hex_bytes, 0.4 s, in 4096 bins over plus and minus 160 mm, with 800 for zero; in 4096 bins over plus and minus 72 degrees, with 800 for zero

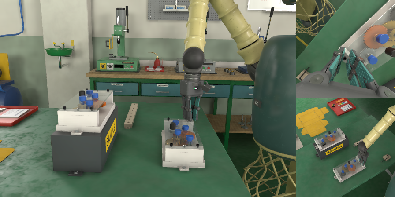R 177 326 1014, 0 100 0, -89 0 -46, 16. Base. Camera 1271, 0 25 97, 100 -2 0

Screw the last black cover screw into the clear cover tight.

7FB7E5800801800673DB0800800800
